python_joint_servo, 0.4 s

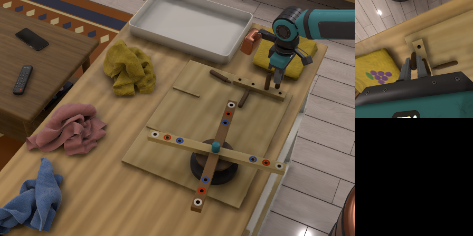R joints 29 3 112 0 65 -2, 578 -285 73, -1 0 -100, 45 89 0, 15. Camera 788 1028 1348, 6 -65 -76, -99 -11 2
arm.servo_j([0.504, 0.049, 1.961, 0.001, 1.136, -0.039])
arm.gripper.move(0.015)

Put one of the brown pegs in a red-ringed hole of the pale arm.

arm.servo_j([0.481, 0.016, 1.833, 0.002, 1.298, 0.028])
arm.gripper.move(0.000)
